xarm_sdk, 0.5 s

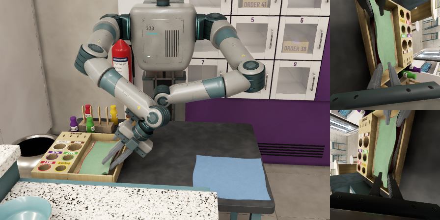R 680 -182 51, -5 -68 -73, 6 73 -68, 21. L 508 -169 52, -5 -68 -73, -6 -73 68, 21. Base. Camera 1724 41 731, -91 -2 -41, -2 100 -1
right.set_servo_cartesian([680.2, -181.9, 50.7, -136.9, 0.1, 175.8])
right.set_gripper_position(138)
left.set_servo_cartesian([508.1, -168.8, 51.8, 137.0, -0.3, -4.4])
left.set_gripper_position(139)
base.move(0.0, 0.0, 0.0)

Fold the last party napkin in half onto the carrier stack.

right.set_servo_cartesian([680.2, -183.7, 65.8, -136.9, 0.2, 175.8])
right.set_gripper_position(185)
left.set_servo_cartesian([507.0, -170.4, 66.1, 137.0, -0.2, -4.4])
left.set_gripper_position(185)
